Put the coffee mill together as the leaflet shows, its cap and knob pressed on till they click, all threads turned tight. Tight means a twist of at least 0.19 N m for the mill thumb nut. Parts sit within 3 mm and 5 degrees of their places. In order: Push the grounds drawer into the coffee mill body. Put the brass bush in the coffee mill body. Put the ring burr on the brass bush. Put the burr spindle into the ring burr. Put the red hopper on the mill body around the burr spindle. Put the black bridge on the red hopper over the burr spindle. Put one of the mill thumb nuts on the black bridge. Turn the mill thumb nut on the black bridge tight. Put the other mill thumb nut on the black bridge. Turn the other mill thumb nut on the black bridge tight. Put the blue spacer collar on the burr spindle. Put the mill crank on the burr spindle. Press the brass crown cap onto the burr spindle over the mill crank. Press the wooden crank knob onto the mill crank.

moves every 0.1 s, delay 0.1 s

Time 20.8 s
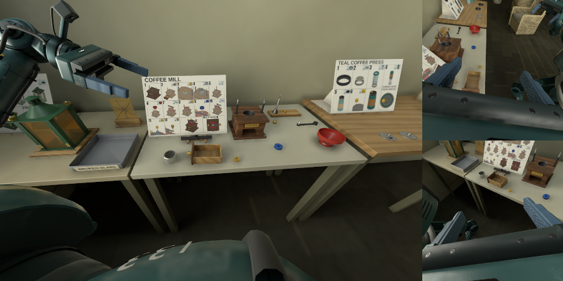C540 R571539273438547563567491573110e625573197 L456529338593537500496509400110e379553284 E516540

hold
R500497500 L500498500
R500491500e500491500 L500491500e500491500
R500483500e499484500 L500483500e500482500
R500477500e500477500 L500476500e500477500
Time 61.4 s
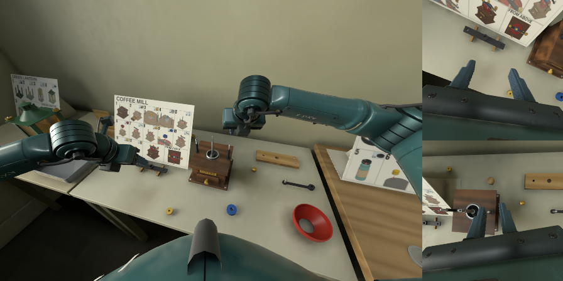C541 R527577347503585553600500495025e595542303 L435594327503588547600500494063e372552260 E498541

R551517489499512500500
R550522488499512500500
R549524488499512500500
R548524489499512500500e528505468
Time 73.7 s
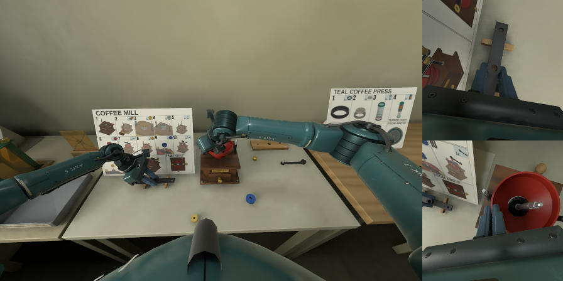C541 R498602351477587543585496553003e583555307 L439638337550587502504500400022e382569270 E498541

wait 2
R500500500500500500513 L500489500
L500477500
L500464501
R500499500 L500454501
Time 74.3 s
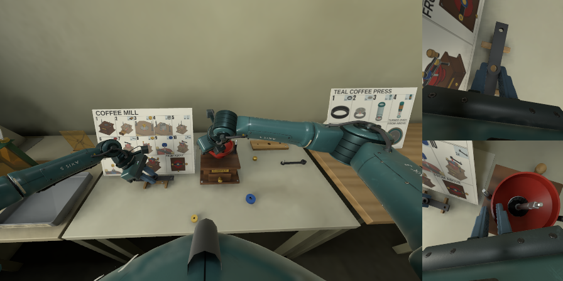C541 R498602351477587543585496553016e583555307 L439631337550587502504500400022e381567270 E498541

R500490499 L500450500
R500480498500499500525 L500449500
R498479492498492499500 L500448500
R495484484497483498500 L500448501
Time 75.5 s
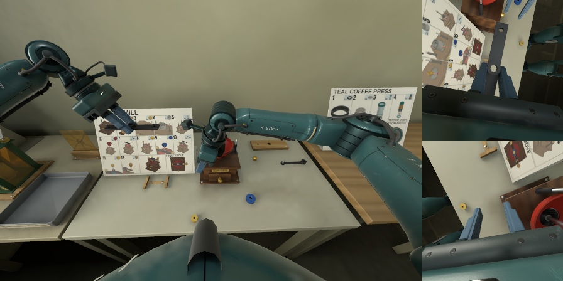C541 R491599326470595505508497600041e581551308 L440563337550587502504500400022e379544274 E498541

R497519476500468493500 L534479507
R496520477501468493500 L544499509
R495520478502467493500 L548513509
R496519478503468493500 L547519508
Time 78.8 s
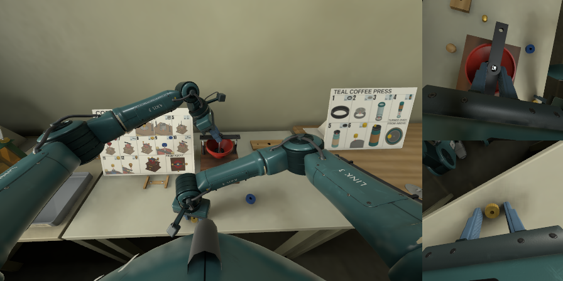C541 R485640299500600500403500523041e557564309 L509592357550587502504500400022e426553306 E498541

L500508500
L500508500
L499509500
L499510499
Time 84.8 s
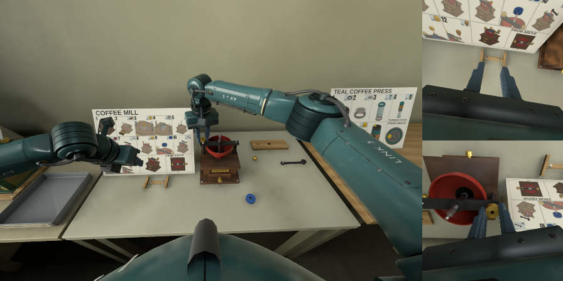C541 R493595356499600499404499471022e554540312 L435594327503588547600500495031e372549260 E498541

R500503500
R500506500500504500500
R500504500501525500500
R499501499500547501500
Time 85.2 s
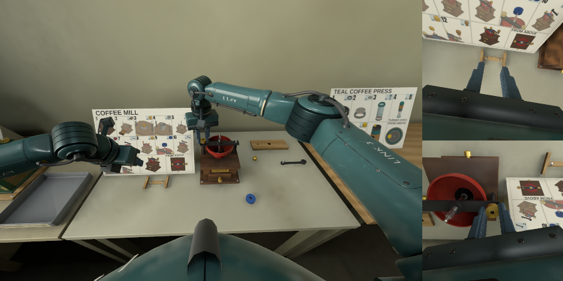C541 R493596356499600500402499478022e554541312 L435595327503588547600500495031e372549260 E498541

R499500500500556501500
R499500500501558501500
R498500500501559501500
R498500500501558501500
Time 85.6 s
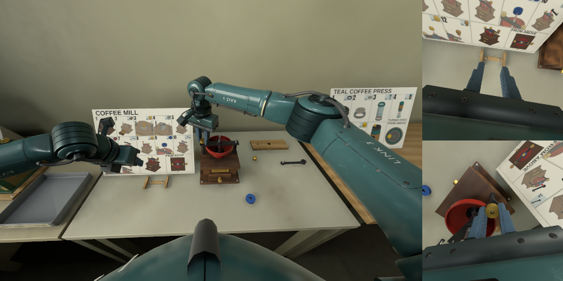C541 R493597356500600500427500568022e554541313 L435594327503588547600500495031e371549260 E498541

R498500501502558501500
R497500501502559501500
R497500502502558501500
R497500502502558501500
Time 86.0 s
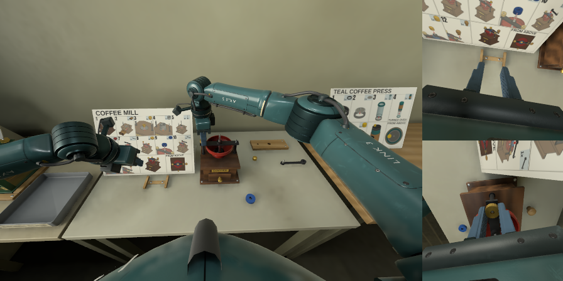C541 R493597356501600500507500600022e553541313 L435594327503588547600500495031e371549260 E498541

R497500503502558501500
R498500503503559501500
R498500504503558500500
R498500504503558500500
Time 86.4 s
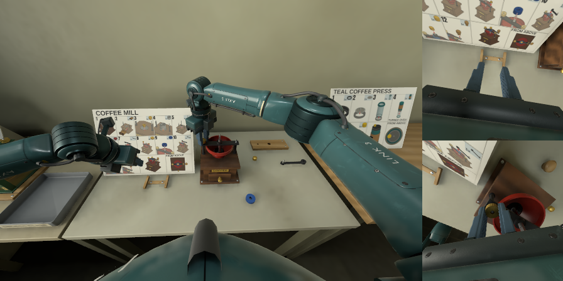C541 R493597356501600499575500566022e553541313 L435594327503588547600500495031e371549260 E498541

R499500504503558500500
R499500504502559500500
R500500504502559500500
R500500504502559499500
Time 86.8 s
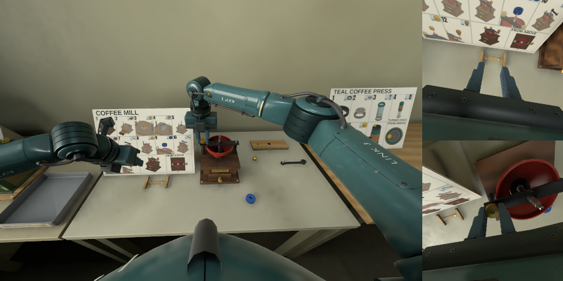C541 R493597356501600498596499472022e553542313 L435594327503588547600500495031e372549260 E498541

R501500504502559499500
R501500503502558499500
R501500503502558499500 L500500500
R501500503502559500500
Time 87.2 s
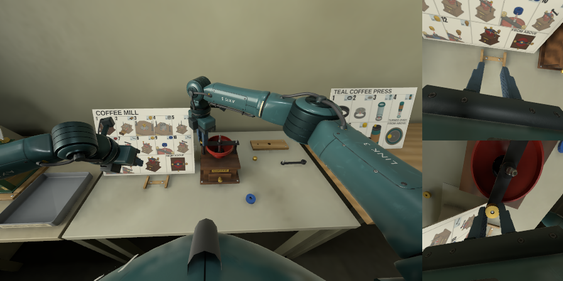C541 R493597356500600498548498412022e553542313 L435594327503588547600500494031e372549260 E498541

R501500502501558500500
R501500502501555500500
R501500501501534500500e503496500
hold
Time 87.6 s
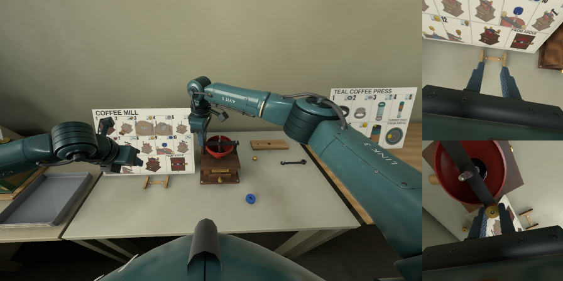C541 R492597356499600498469498405022e553542312 L435594327503588547600500495031e372548260 E498541

hold
hold
R501500501500500499510
R501500501500500499509
R501500500501500500500
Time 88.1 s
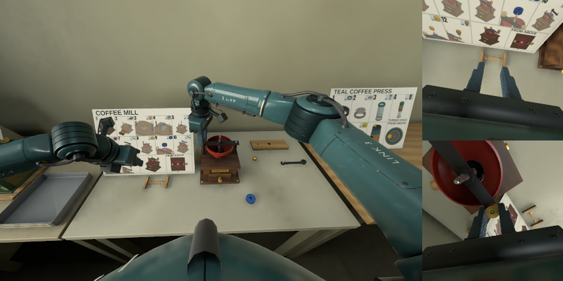C541 R493597356499600498465498406025e553541312 L435594327503588547600500495031e372548260 E498541

hold
R500500500500486500500
R499500500499463500500
R499499500499447500500
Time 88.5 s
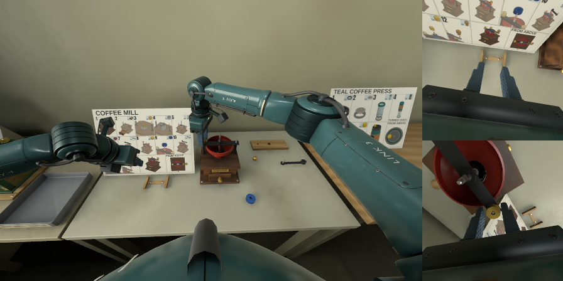C541 R493597356500600499473499404031e554541312 L435594327503588547600500495031e372548260 E498541

R500499500500442500500
R500500500500441500500
R500501500500442499500
R500500500500442499500
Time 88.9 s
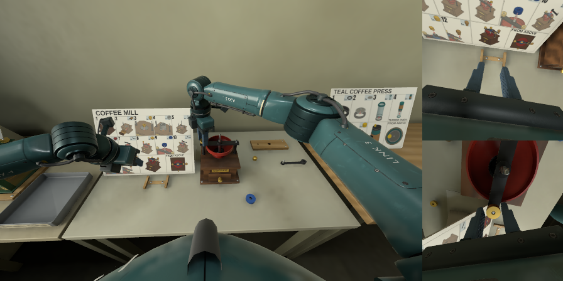C541 R493597356500600499555499416031e553541312 L435594327503588547600500495031e372548260 E498541

R500499500499442500500
R500500501499441500500
R500500501500441500500
R500500500500442499500
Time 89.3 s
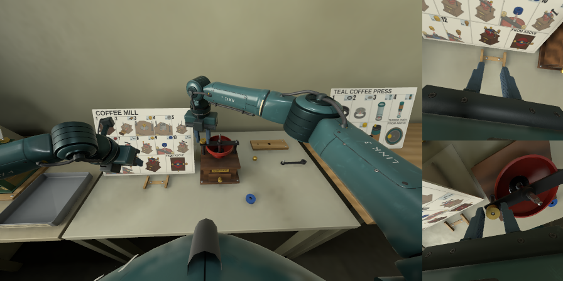C541 R493597356501600500600499502031e553541312 L435594327503588547600500495031e372548260 E498541

R500500500500442499500
R500500500499441500500
R500500500499441500500
R500500500499442500500
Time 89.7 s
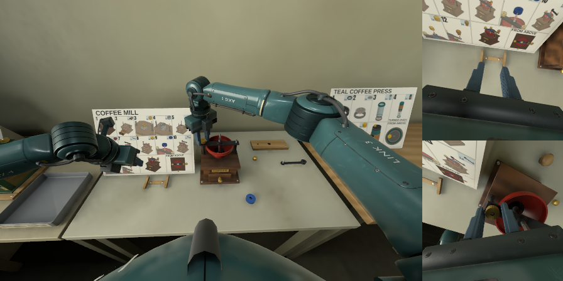C541 R493597356501600501569499572031e553541312 L435594327503588547600500495031e372548260 E498541

R500500500500442499500
R500500500500441499500
R500500500499441500500
R500500501499441500500
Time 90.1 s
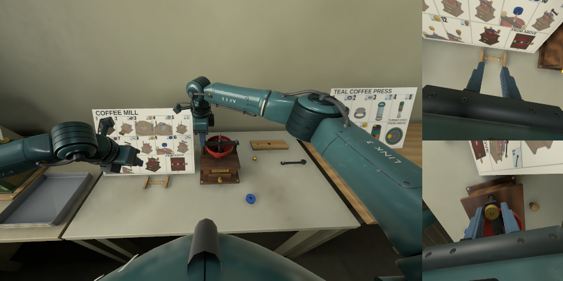C541 R493597356500600502487498599031e554541313 L435594327503588547600500495031e372548260 E498541

R500501500499442500500
R500500500499442499500
R500500500500442499500
R499500500500441500500
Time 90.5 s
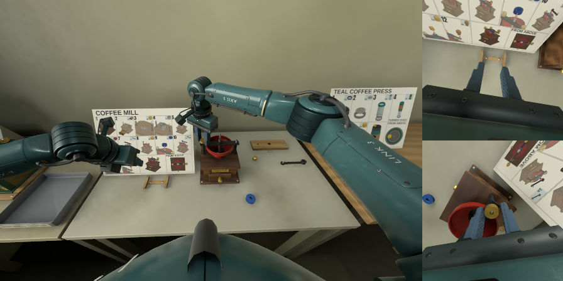C541 R493597356499600501409499542031e554541313 L435594327503588547600500495031e372548260 E498541

R500500500499441500500
R500500500499442499500
R500500499499441499500
R500500499500455500482
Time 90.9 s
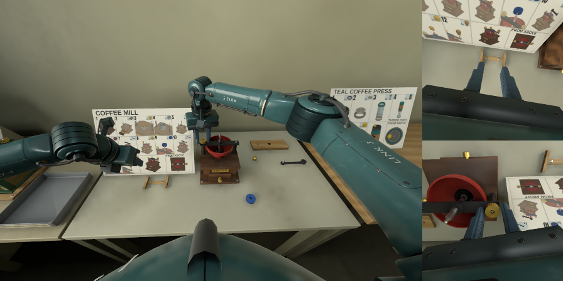C541 R493597356499600500406499465031e554541312 L435594327503588547600500495031e372548260 E498541

R500500500500479500500
hold
hold
R500500500500514500500
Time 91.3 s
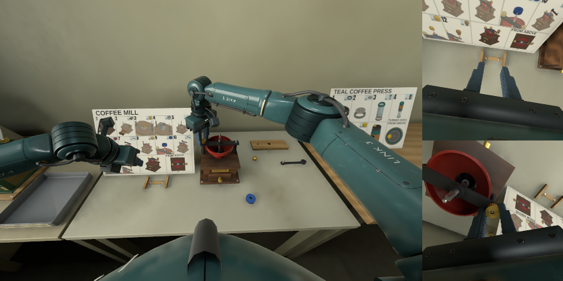C541 R493597356499600499428499430024e554541313 L435594327503588547600500495031e372548260 E498541

R500500501500537500500
R500500501501553500500
R500500500501558500500
R500500500501559501500
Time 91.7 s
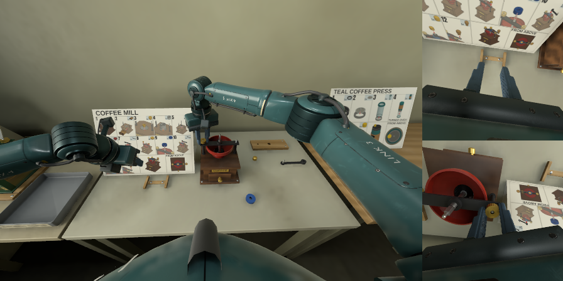C541 R493597356499600500404499472024e554541313 L435594327503588547600500495031e372548260 E498541

R499500500501558501500
R499500500501558501500
R499500501501559501500
R498500501501559501500
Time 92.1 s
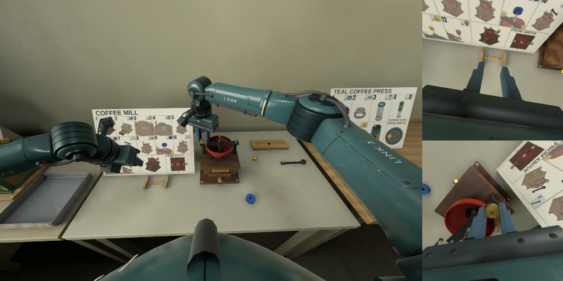C541 R493597356499600501418499558024e554541313 L435594327503588547600500495031e371548260 E498541

R498500501501559501500
R498500501502558501500
R498500502502558501500
R498500502502559501500
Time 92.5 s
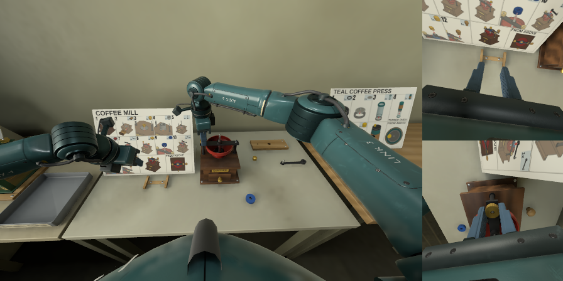C541 R493597356501600500494500600024e554541313 L435594327503588547600500495031e371548260 E498541

R498500502502559501500
R498500503502559500500
R498500503502558500500
R499500503503559500500
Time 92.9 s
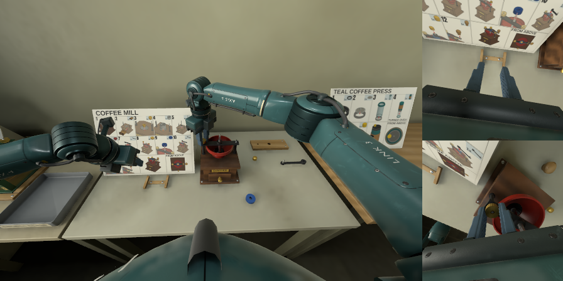C541 R493597356501600499574500567024e553541313 L435594327503588547600500495031e371548260 E498541

R499500503503559500500
R499500503502559500500
R499500503502559500500
R500500503502559500500
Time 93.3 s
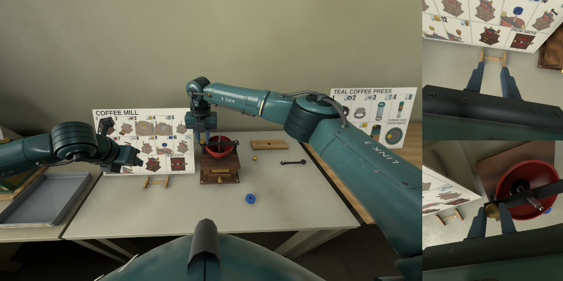C541 R493597356501600499599499484024e553541313 L435594327503588547600500495031e372548260 E498541

R500500503501559500500
R500500503501559500500
R500500503501558500500
R500500502501559500500
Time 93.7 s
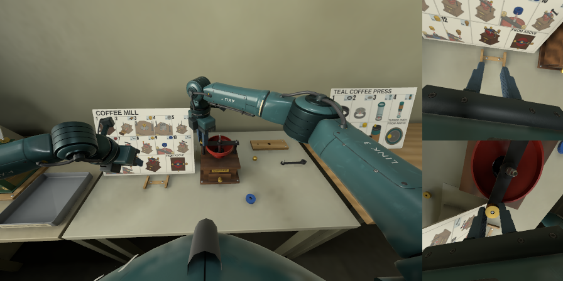C541 R493597356500600498539498408024e553541313 L435594327503588547600500495031e372548260 E498541

R501500502502559500500
R501500502501545500500
R501500501501521500500
hold
